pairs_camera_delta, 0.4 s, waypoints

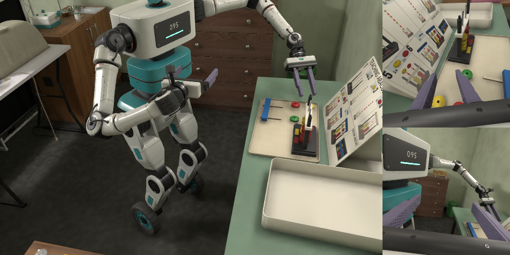R 21 -203 1201, 36 -51 79, 93 14 -33, 128. L 502 -149 1433, 13 94 -30, -99 12 -7, 47. Base. Camera 1645, -6 -81 -58

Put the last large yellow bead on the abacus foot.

R: position x=+0 y=+0 z=+0 | L: position x=+21 y=-2 z=+85 rotation rx=+1.6 ry=-8.3 rz=-5.7 | base forward=+0 left=+0 turn_left=+0.0
